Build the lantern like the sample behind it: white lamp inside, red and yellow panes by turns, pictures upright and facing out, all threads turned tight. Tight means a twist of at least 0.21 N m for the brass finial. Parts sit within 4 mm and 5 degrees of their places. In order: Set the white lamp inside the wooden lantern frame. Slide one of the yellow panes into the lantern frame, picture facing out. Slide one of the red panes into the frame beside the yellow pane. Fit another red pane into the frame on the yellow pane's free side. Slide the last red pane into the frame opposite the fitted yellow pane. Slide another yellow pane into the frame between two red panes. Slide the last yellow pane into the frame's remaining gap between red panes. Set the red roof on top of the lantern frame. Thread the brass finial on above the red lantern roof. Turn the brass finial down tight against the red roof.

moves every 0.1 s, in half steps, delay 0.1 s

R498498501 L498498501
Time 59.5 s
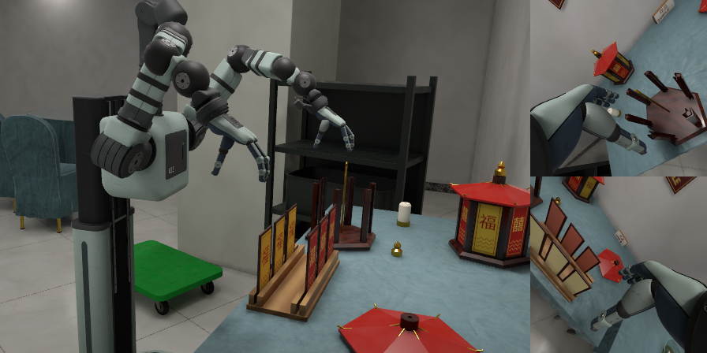C513 R490549476500600500597500475081t513490603i518589604m503590605r489590602e445485539 L552552595500600500403500524080t513510603i518411604m503411605r489410602e480492649

B504497497
B514489488
B526479478
B535472470
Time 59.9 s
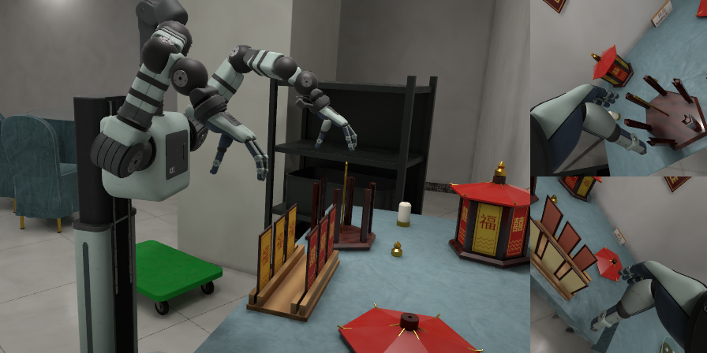C513 R489548472500600499596500473081t513490603i518589604m503590605r489590602e446485536 L554551590501600499403501526080t513510603i518411604m503411605r489410602e482492646

L504504485 B539468467
B536471470
B528478477
B516487486
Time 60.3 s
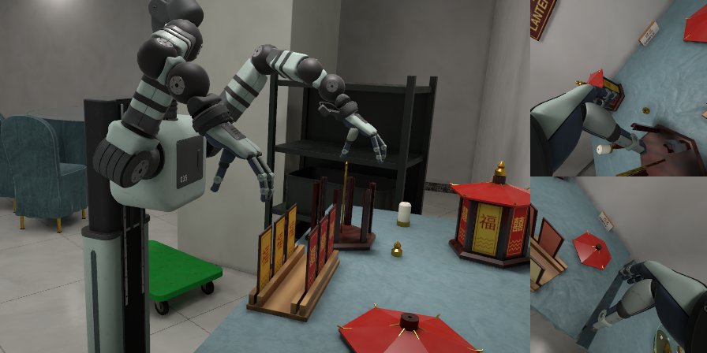C513 R492551445499600501593501464081t513490603i518589604m503590605r489590602e453486516 L567553556500600501406499535080t513510603i518411604m503411605r489410602e499492622

hold
hold
hold
hold
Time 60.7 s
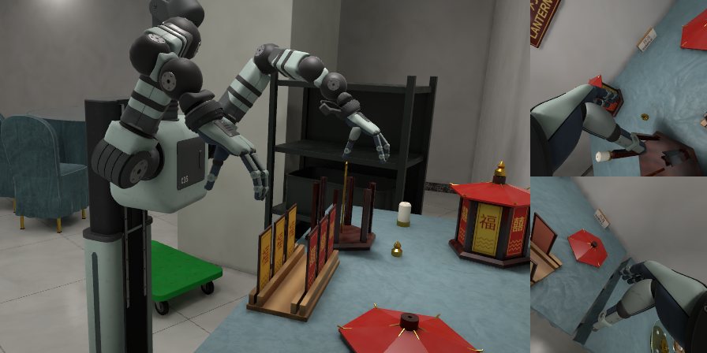C513 R489549444500600499593500463081t513490603i518589604m503590605r489590602e454485512 L567551554500600500407501536080t513510603i518411604m503411605r489410602e502491617

hold
R501504495
hold
hold
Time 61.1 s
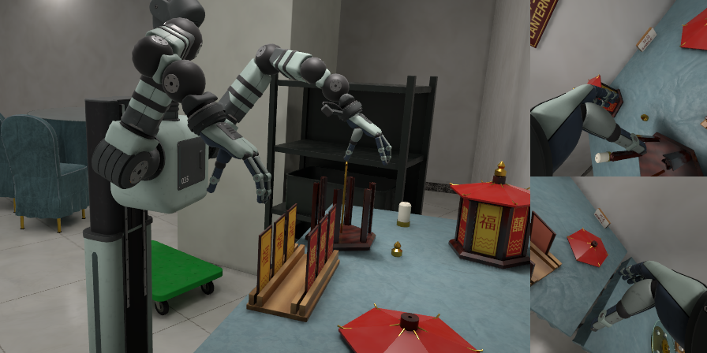C513 R491550443499600500593501463081t513490603i518589604m503590605r489590602e454486512 L568552552500600500407500536080t513510603i518411604m503411605r489410602e503492616

hold
hold
E508498
E530494
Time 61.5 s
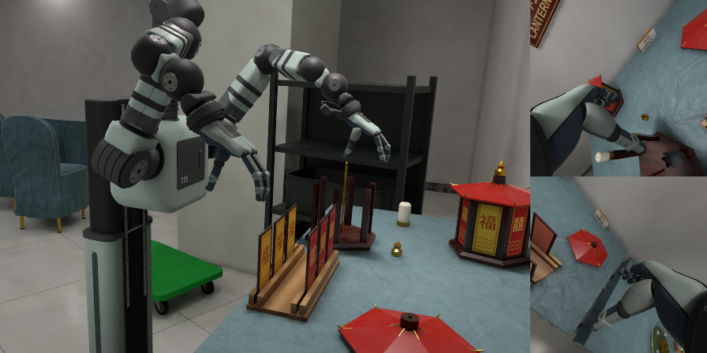C513 R490549443499600500593500463081t513490603i518589604m503590605r489590602e454485512 L568552553500600500407500536080t513510603i518411604m503411605r489410602e503492616

E562487
E595480
E619475
E629474
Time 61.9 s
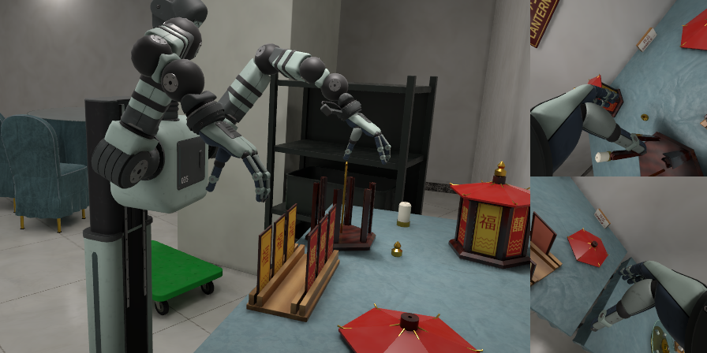C513 R490549443499600500593500463081t513490603i518589604m503590605r489590602e454485512 L568552553500600500407500536080t513510603i518411604m503411605r489410602e503492616

E623475
E602479
E570486
hold
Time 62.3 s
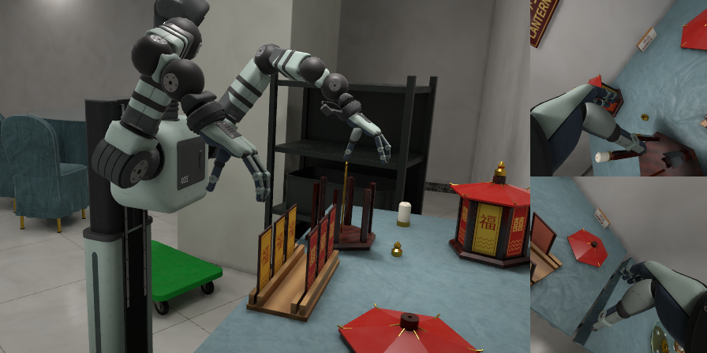C513 R490549443499600500593500463081t513490603i518589604m503590605r489590602e454485512 L568552553500600500407500536080t513510603i518411604m503411605r489410602e503492616

hold
hold
hold
hold
hold
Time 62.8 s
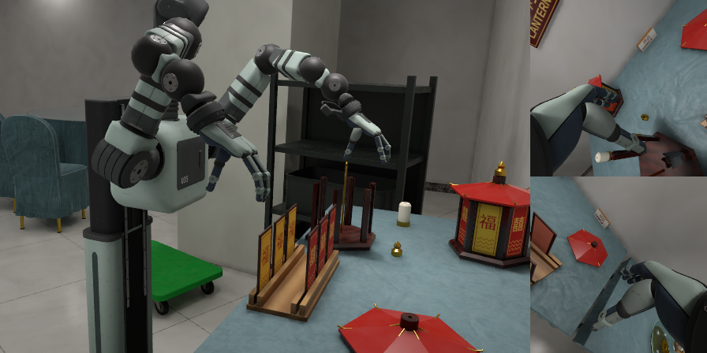C513 R490549443499600500593500463081t513490603i518589604m503590605r489590602e454485512 L568552553500600500407500536080t513510603i518411604m503411605r489410602e503492616

L500498504
L512500519497494501500t500497501i500503501m500504500r500504500
L526502540493486502500t500493501i500507501m500507500r500507500
L543516563490480503500t500490501i500510501m500510500r500510500
L555532580489474502500t500494500m500510500r500510500
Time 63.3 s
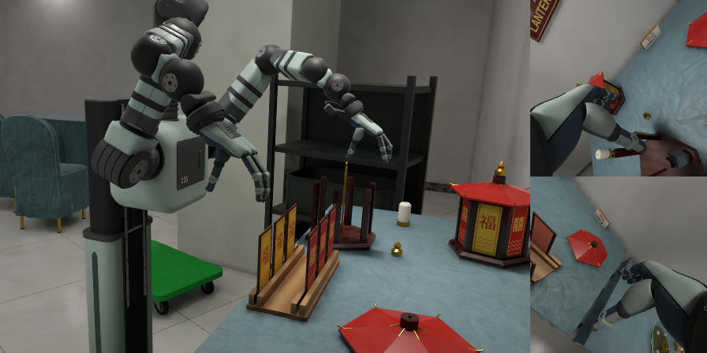C513 R490549443499600500593500463081t513490603i518589604m503590605r489590602e454485512 L571552557499600498405500532080t513507604i518415605m503414605r490414602e504493619

L563540590487470501500t500496500i500504500m500505500r500505500
L565542590487470501500t500498500i500501500m499500500r500503500
L563544590487472501500t500493501i500503500m500501500
L562542591487470500500t500499500i500501500
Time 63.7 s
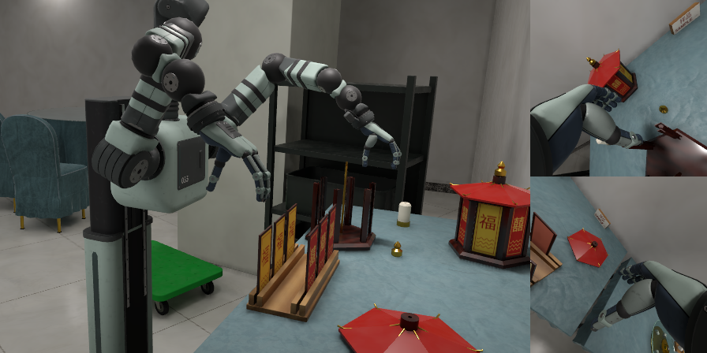C513 R490549443499600500593500463081t513490603i518589604m503590605r489590602e454485512 L584561575499599488401500511065t513500605i518422606m503422605r490422602e509499629

L562542591487470500500t500499500m500501500r500501500
L561542587485470499500t500491500i500504500m500503500
L561544589486470497500t500501500i500501500m500501500
L561544589486470497500t500498500i500502500m500502500e525550524
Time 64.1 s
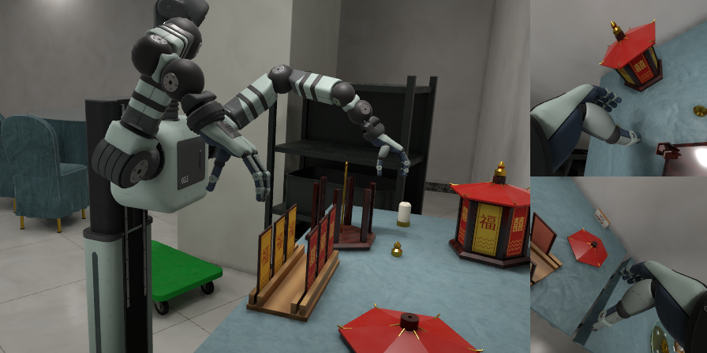C513 R490549443499600500593500463081t513490603i518589604m503590605r489590602e454485512 L598570595502597478401500488059t513496605i518424606m503424605r490424602e514507637

L563544590487470495500t500504500i500499500m501500500e527554519
L560546584489472496500m500499500e528554510
L553554575489474496500m500499500e528552504
L544562565491478495500
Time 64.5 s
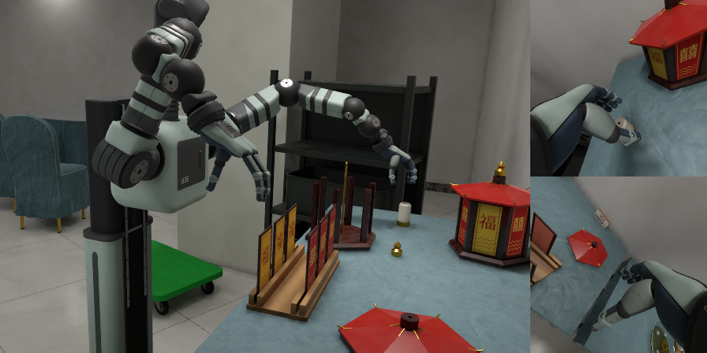C513 R490549444499600500593500463081t513490603i518589604m503590605r489590602e454486512 L613581614510595470406500467059t513496605i518425606m504425605r490424602e519518641

L525558541495486496500t500500499
L511548517497492497500
L500526504
L498508499
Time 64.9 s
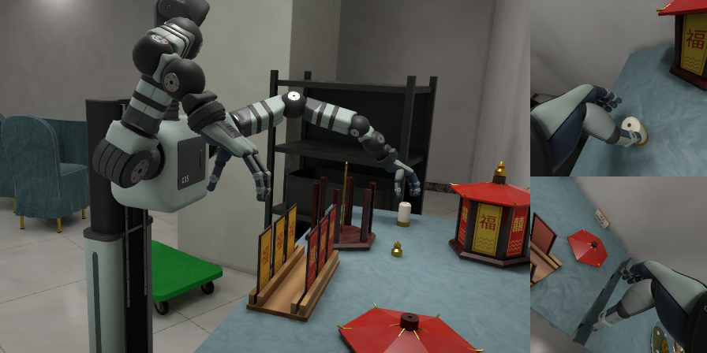C513 R490549444499600500593501463081t513490603i518589604m503590605r489590602e454485512 L620594624516593467410500456059t513497604i518425606m503424605r490424602e523527642

hold
hold
L496498499
hold
L496500500t500497500i500501500m500502500r500502500
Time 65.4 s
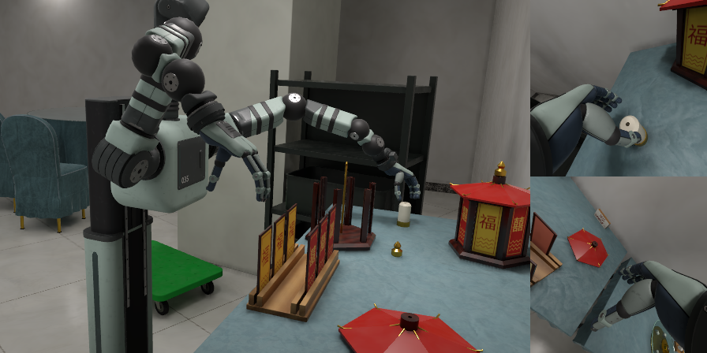C513 R490549444499600500593500463081t513490603i518589604m503590605r489590602e454485512 L620595624517593467410500456060t513497604i518425606m503424605r490424602e523528642

L492514499t500493500i500504500m500505500r500505500
L488530498t500490500i500507500m500508500r500508500
L490536498t500489500i500510500m500510500r500510500
L494534498t500489500i500511500m500511500r500511500
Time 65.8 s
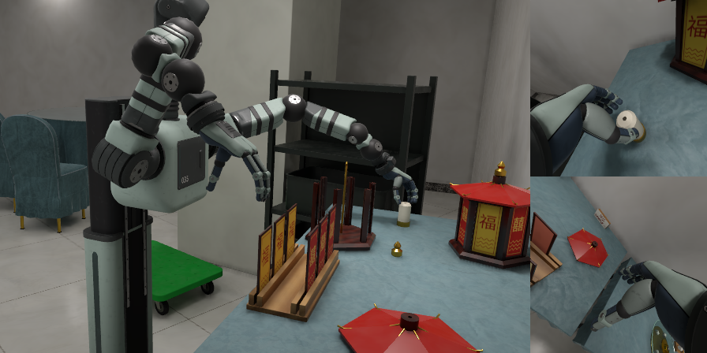C513 R490549444499600500593500463081t513490603i518589604m503590605r489590602e454485512 L619600624517593467410500456046t513489604i518430606m503430605r490430602e523529643

L496520499t500490500i500511500m500511500r500511500
Lt500491500i500511500m500511500r500511500
Lt500499499i500502499m500501499r500505500
Lt500489497i500505498m500501498r500501500
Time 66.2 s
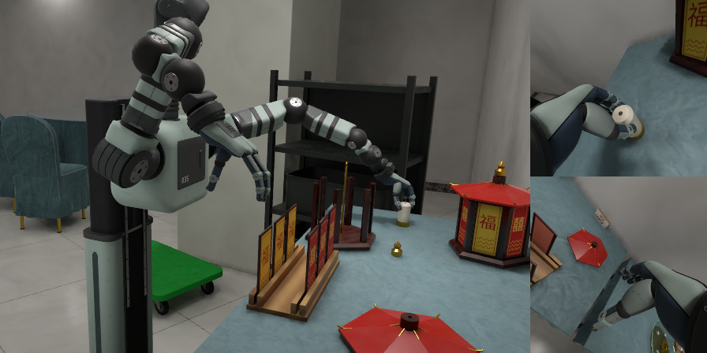C513 R490549444499600500593500463081t513490603i518589604m503590605r489590602e454485512 L619603624517593467410501456031t513484605i518440606m503440606r490444602e524531643

Lt501480495i500508497m500503498
Lt501479494i500511497m500505498
Lt501479494i499512497m500507498r500501500
Li499513497
Lt502481495m500508498
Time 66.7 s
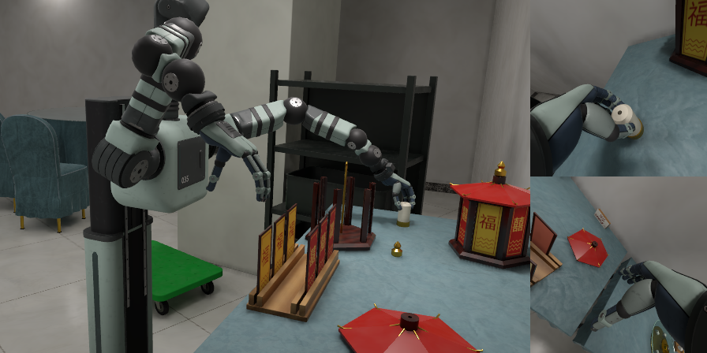C513 R490549444499600500593500463081t513490603i518589604m503590605r489590602e454485512 L618604624517593467410500456030t513481604i518439605m503438605r490444602e524532643

Lr500501500
hold
hold
L496496499
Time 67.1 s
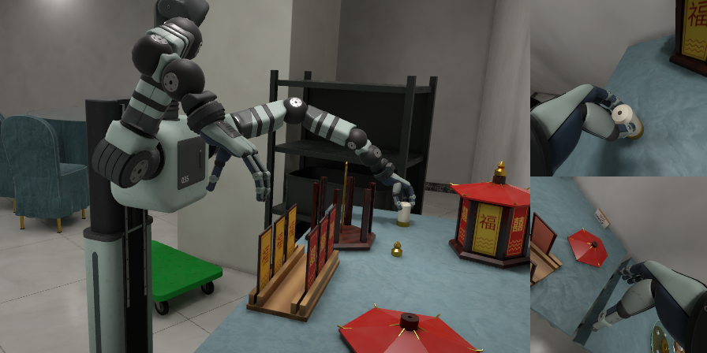C513 R490549444499600500593500463081t513490603i518589604m503590605r489590602e454485512 L618603624517593467410501456030t513481604i517439605m503439605r490445602e524532643

L495494496
hold
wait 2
R496496499 L497494501
R496488499e503490499 L497486501e503494497
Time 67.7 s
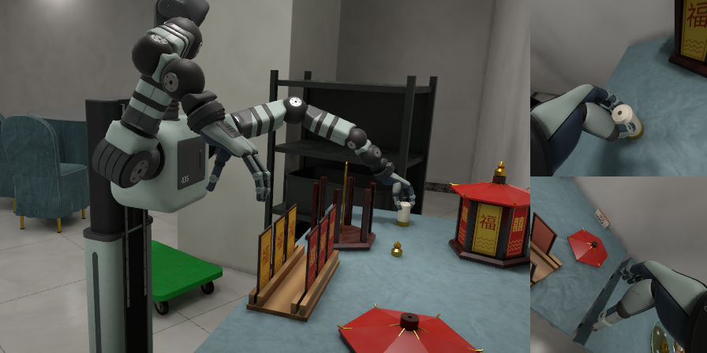C513 R490549444499600500593500463081t513490603i518589604m503590605r489590602e454485512 L618603624517593467410500456030t513481604i517439605m503439605r490445602e524531643

R496478499e503478497 L498474499e503480497
R496466499e503466497 L496462499t501480494e504468495
R496458499e501460498 L496454499e501460496
R498446499e498456499 L496444499e501454496
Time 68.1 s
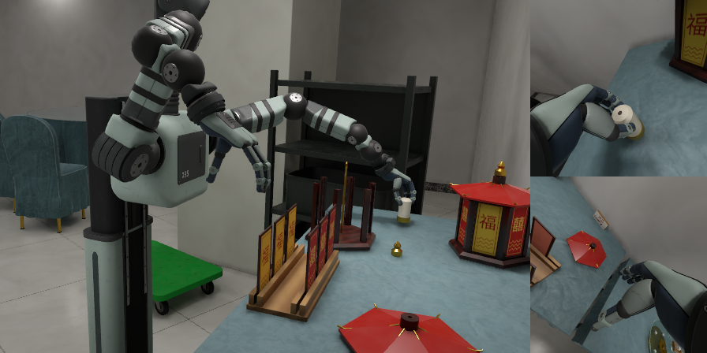C513 R490544443499600500593501463081t513490603i518589604m503590605r489590602e454481512 L618598624517593467410500456030t513481604i517439605m503439605r490445602e524527643

R498448499e498458499 L496446499e501456496
R496456499e501460498 L496454499e502460494
R496460499e503462497 L498458499e504462495
R496464499e505462498 L498460499e504464495
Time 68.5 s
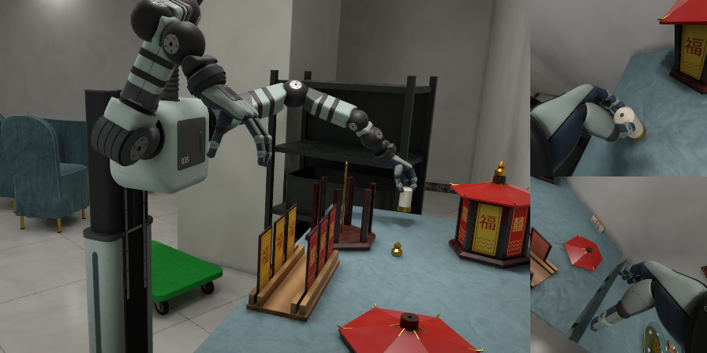C513 R490534444499600500593500463081t513490603i518589604m503590605r489590602e453471512 L618587624517593467410500456029t513481604i517439605m503438605r490445602e523517643

R496462499e503460497 L496458499e503462497
R496458499e503460499 L496456499e503460497
R496458499e503460499 L496454500e503460497
R496460499e503460499 L496456500e504462495
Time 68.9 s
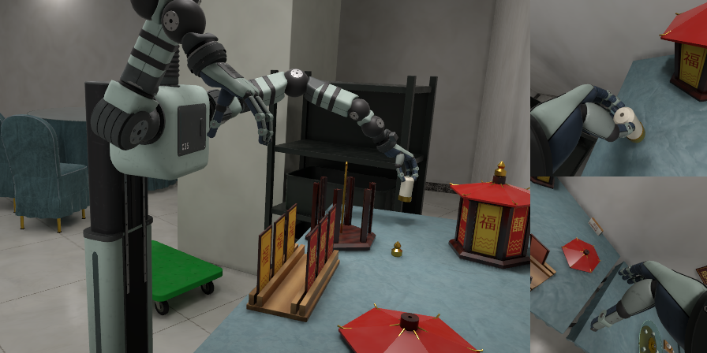C513 R490525443499600500593500463081t513490603i518589604m503590605r489590602e453462512 L618579624517593467410500456029t513481604i517439605m503438605r490445602e524508643

R496458499e503460499 L496456499e504460495
R496460499e503460497 L496458499e504462495
R496458499e503460499 L496456499e504462495
R496460499e503460499 L496458499e504464495
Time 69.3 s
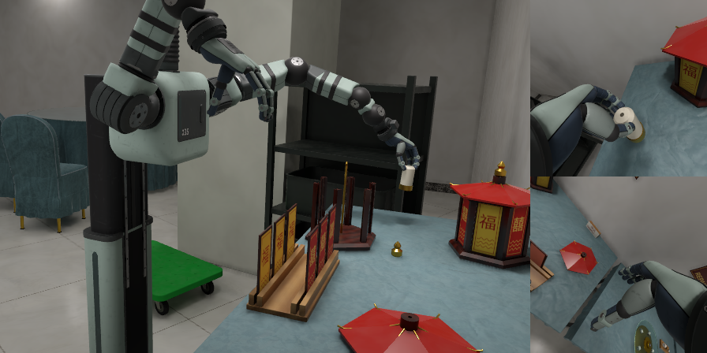C513 R490516443499600500593500463081t513490603i518589604m503590605r489590602e453453512 L618569624517593467410500456029t513481604i517439605m503438605r490445602e523499643

R496460499e503460497 L496458499e504462495
R496466499e505462498 L498462499e504464495
R496476499e508468496 L496472499e507472494
R498488499e507482498 L496486499t500481495
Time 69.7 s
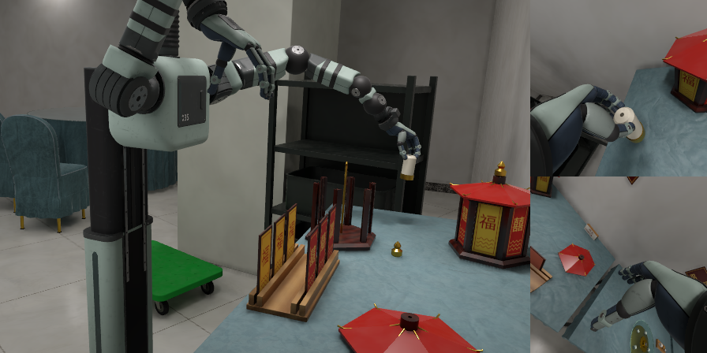C513 R490507443499600500593500463081t513490603i518589604m503590605r489590602e454444512 L618561624517593467410500456029t513481604i517439605m503438605r490445602e524490643

hold
hold
hold
hold
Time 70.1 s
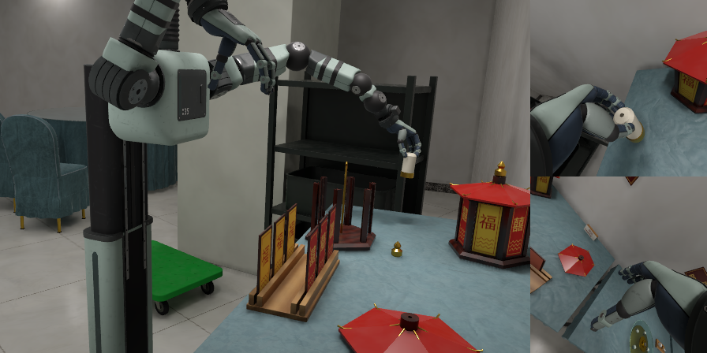C513 R491506444499600500593501463081t513490603i518589604m503590605r489590602e454442512 L618560624517593467410500456029t512481604i517440605m503438605r490445602e524488643

L494474498
L491450495
L478430485500502500500
L457420471
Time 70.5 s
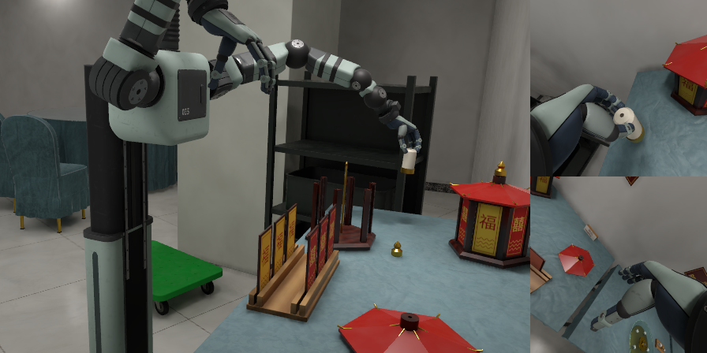C513 R491506444499600500593501463081t513490603i518589604m503590605r489590602e454442512 L618555623517593467410501455029t511481604i517440605m503438605r490445602e523485644

L431434455502502501500
L412454439502504501500t503480494
L405472435
L402482431499504502500
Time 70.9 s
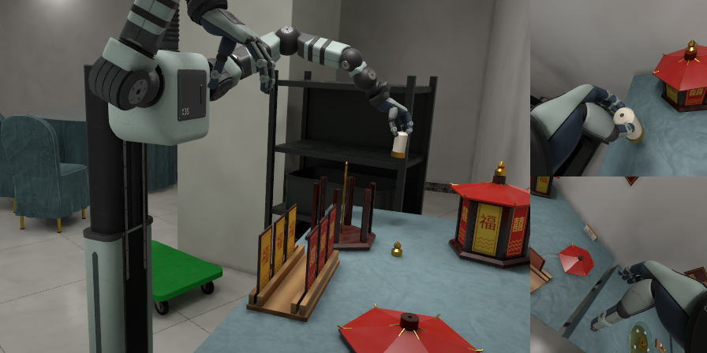C513 R490506444499600500593500463081t513490603i518589604m503590605r489590602e454442512 L605542614516593467409501457029t512481604i517440605m503438605r490445602e515475648

L404486432499504502500e480480508
L401484429500504500500
L400484431500504500500
L403486434499506502500
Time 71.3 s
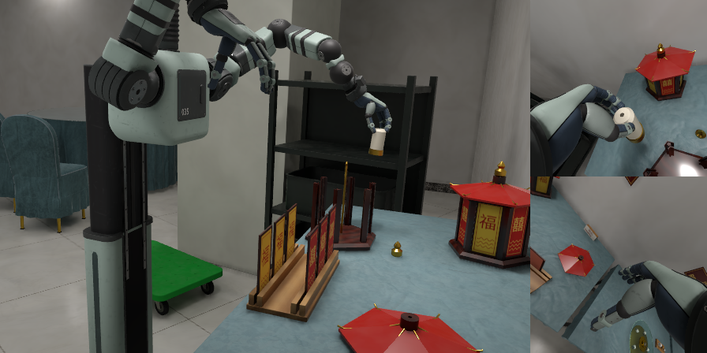C513 R491506444499600500593501463081t513490603i518589604m503590605r489590602e454442512 L584539599515593466408500460029t512481604i517440605m503438605r490445602e510470650

L414490440
L429498450502502501500
L449506464502502501500
L466512477499502502500
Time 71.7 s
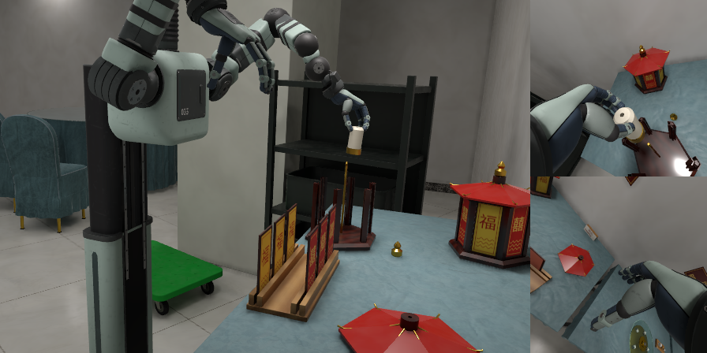C513 R490506443499600500593500463081t513490603i518589604m503590605r489590602e454442512 L566537586514593466407500462029t512481604i517440605m503438605r490445602e508462644

L483514489
L493512497
L496506500
hold
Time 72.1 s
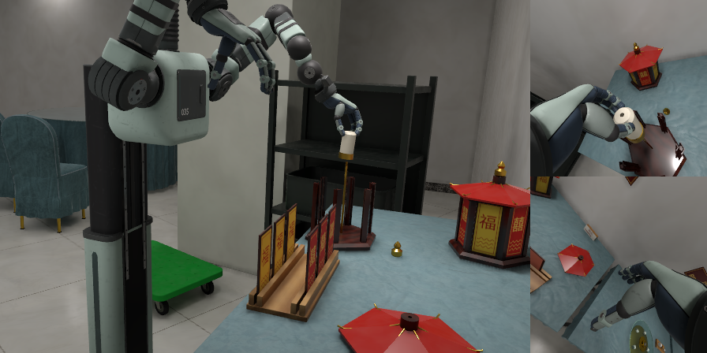C513 R490506443499600500593501463081t513490603i518589604m503590605r489590602e454442512 L561540583513593466407500463029t512481604i517440605m503438605r490445602e509461641

hold
hold
hold
L497500501
hold
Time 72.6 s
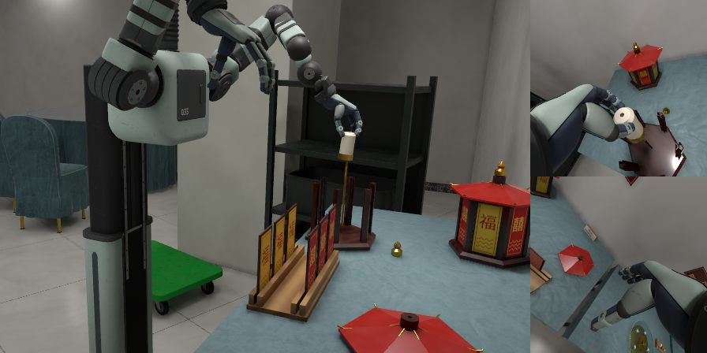C513 R490506443499600500593500463081t513490603i518589604m503590605r489590602e454442512 L561540583513593466407499463029t512481604i517440605m503438605r490445602e509461641

hold
L498498499
hold
L497498501500500496500
L496498500497502490500
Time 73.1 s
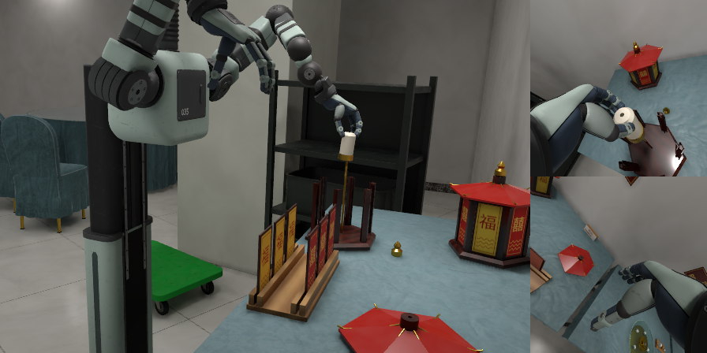C513 R490506443499600500593500463081t513490603i518589604m503590605r489590602e454442512 L561541583513593466407500463029t512481604i517440605m503438605r490445602e509461641

L495498502496502488500
L495498502497500490500
L496500500
L498504499
